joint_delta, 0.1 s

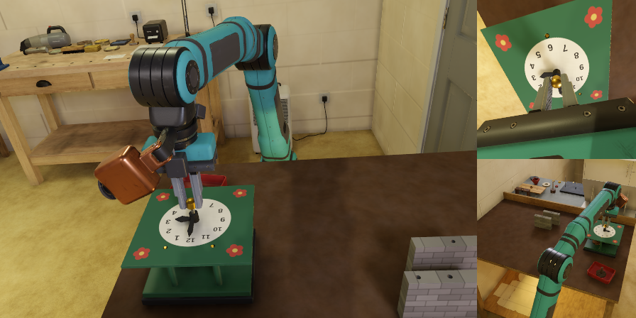R joints 4 19 64 0 96 -11, 842 -57 1065, 0 0 -100, -12 99 0, 17. Base. Camera 1335 164 1453, -83 -21 -51, -19 98 -10

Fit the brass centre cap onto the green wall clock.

R500498509502491500483 B500500500
